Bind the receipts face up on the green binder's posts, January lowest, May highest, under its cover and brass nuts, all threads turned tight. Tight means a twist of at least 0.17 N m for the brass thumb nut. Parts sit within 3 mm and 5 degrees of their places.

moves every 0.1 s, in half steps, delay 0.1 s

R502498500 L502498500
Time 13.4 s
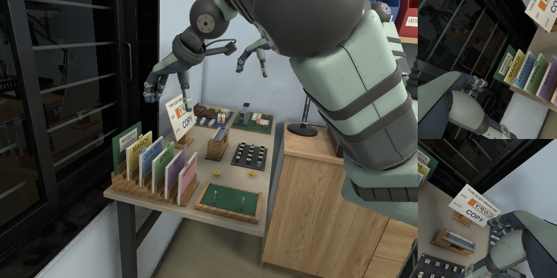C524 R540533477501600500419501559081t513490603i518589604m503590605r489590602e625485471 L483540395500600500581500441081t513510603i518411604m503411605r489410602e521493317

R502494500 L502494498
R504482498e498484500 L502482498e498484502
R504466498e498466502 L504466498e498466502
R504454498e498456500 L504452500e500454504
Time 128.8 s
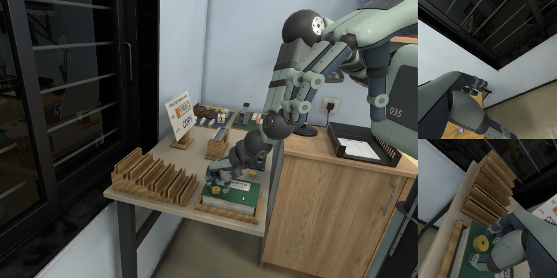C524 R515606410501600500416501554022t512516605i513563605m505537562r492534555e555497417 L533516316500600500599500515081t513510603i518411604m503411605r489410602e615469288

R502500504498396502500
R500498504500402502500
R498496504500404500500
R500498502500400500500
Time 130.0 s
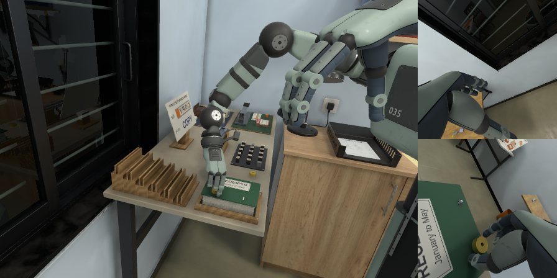C524 R515606411500600500528500404022t512516605i513563605m505537562r492534555e547507442 L533516316500600500599500515081t513510603i518411604m503411605r489410602e615469288

R502500502500386500500t500502500i500499500e502616494
R500498506502386502500t500506500i500496500
R502496506502388502500
R504496502502406500500t500505500i500495500
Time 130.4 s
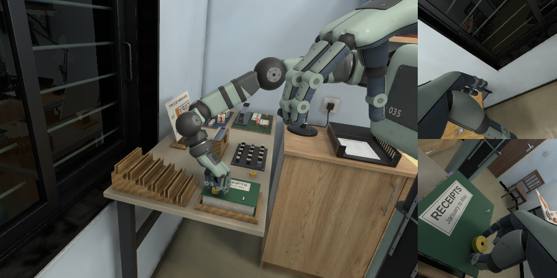C524 R514607411500600499592500460019t512518605i513562605m505537562r492534555e547530440 L532516316500600500599500515081t513510603i518411604m503411605r489410602e615469288

R506496498502432498500t500504500i500496500
R506496500500476500500t500501500e501496482
R504496504500522500500t500504499i500496499
R504498506500568500500t501510497i501492498m500500498r500500498
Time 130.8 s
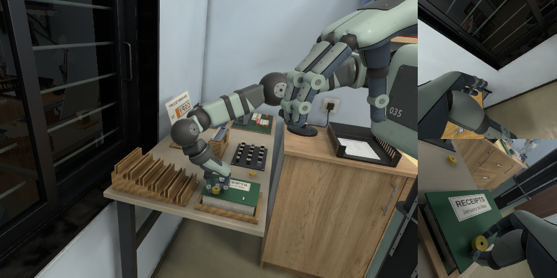C524 R515606410501600500600499507013t513522605i513557605m505537562r492534555e549535432 L533516316500600500599500515081t513510603i518411604m503411605r489410602e615469288

R504500504500600500500t502514496i502488497m500500497
R504498504500612500500i502489497r500500497
R506496502500616500500t503514496i502488496m500500497
R506496502500616498500r500500498e501402526
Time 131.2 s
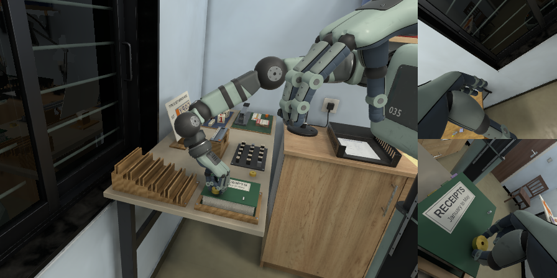C524 R514607411500600500585500447009t511524604i514555605m505537559r492534553e547525441 L532516316500600500599500515081t513510603i518411604m503411605r489410602e615469287

R506496502500616498500m500500497r500500498
R506496502500616500500i501489497r500500498
R506496502500616500500
R506496502500614500500t506514496m500500498r500500498
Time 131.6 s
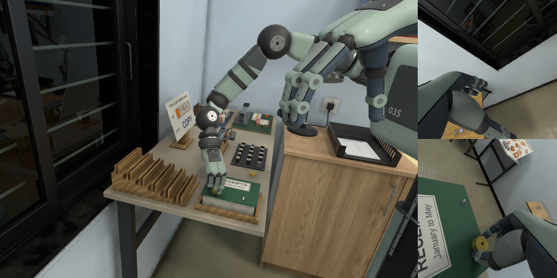C524 R515607411501600500515500401009t510524604i514554605m505537556r492534550e548505446 L532516316500600500599500515081t513510603i518411604m503411605r489410602e615469287

R504498500500616500500
R504498500500616500500
R506496500500614500500m500501498r500501499
R506498498500608500500
